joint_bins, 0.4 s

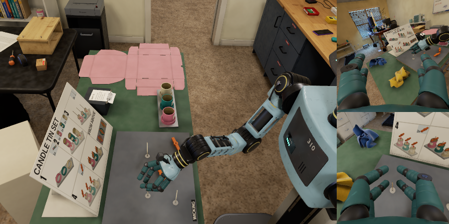R joints 18 -3 -30 104 -7 -67 104, 584 -2 108, 79 26 -56, 31 -95 0, 16, tips 19 -16 131, 19 16 131, -19 16 131, -19 -16 131. L joints -9 11 55 144 -88 85 -137, 381 309 286, 82 -55 -16, -58 -78 -24, 112, tips 19 66 131, 19 -66 131, -19 -66 131, -19 66 131. Torso joints 712. Base. Camera 557 478 920, -5 -71 -70, -100 3 5

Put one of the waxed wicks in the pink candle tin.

127 128 128 129 127 128 128 36 128 128 128 128 128 128 128 128 128 128 128 128 128 128 128 128 128 128 128 255 128 128 128 128 128 128 128 128 128 128 128 128 128 128 128 128
